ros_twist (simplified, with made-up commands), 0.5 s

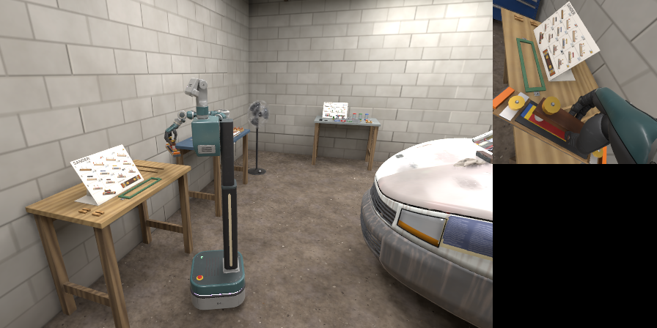R 331 -423 250, -1 1 -100, 94 35 0, 22, tips 14 27 124, 23 64 126, 6 64 125, -10 43 56, -22 42 51. Base. Camera -60 1641 768, -9 -94 -33, -100 10 0

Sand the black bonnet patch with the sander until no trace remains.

twist: {linear: {x: 0.000, y: 0.000, z: 0.000}, angular: {x: 0.00, y: 0.00, z: 0.00}}
gripper: {position: 0.007}
thumb: {thumb_x: 0.000, thumb_y: 0.000, thumb_z: 0.000}
index: {index_x: 0.000, index_y: 0.000, index_z: 0.000}
middle: {middle_x: 0.000, middle_y: 0.000, middle_z: 0.000}
ring: {ring_x: 0.000, ring_y: 0.000, ring_z: 0.000}
little: {little_x: 0.000, little_y: 0.000, little_z: 0.000}
cmd_vel: {linear: {x: -0.002, y: -0.002}, angular: {z: -0.004}}
